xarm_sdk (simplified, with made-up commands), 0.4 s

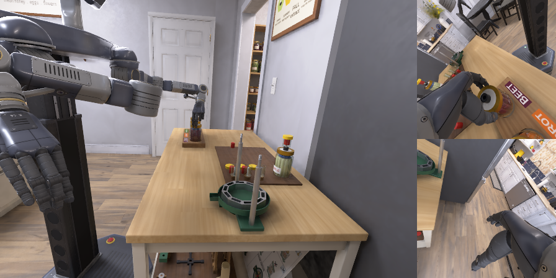R 320 -399 208, 0 0 -100, 96 -30 0, 96, tips 15 -12 123, 21 106 124, 4 106 125, -13 107 122, -28 104 102. L 333 547 138, 1 0 -100, -11 99 0, 63, tips 15 -8 124, 24 -85 125, 5 -86 124, -9 -40 60, -21 -40 54. Base. Camera 661 -646 406, -19 94 -28, 98 21 5
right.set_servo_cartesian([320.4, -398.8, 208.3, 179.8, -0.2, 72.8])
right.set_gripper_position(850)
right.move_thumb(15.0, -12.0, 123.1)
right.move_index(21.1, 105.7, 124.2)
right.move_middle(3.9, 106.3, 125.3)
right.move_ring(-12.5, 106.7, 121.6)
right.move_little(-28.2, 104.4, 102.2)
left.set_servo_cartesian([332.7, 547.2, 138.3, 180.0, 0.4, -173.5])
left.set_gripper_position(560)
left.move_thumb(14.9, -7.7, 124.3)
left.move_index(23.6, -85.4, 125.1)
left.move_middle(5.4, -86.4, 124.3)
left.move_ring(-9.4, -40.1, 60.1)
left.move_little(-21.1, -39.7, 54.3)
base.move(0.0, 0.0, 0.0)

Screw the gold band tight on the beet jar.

right.set_servo_cartesian([320.8, -398.0, 208.7, 179.8, -0.1, 72.8])
right.move_thumb(14.9, -12.0, 123.1)
left.set_servo_cartesian([333.2, 546.4, 125.2, 179.8, -0.3, -205.3])
left.set_gripper_position(423)
left.move_thumb(18.4, -48.2, 115.4)
left.move_index(22.6, -65.6, 123.1)
left.move_middle(5.6, -67.1, 121.1)
left.move_ring(-9.9, -40.6, 57.4)
left.move_little(-21.2, -40.8, 52.1)
base.move(0.0, -0.2, 0.0)
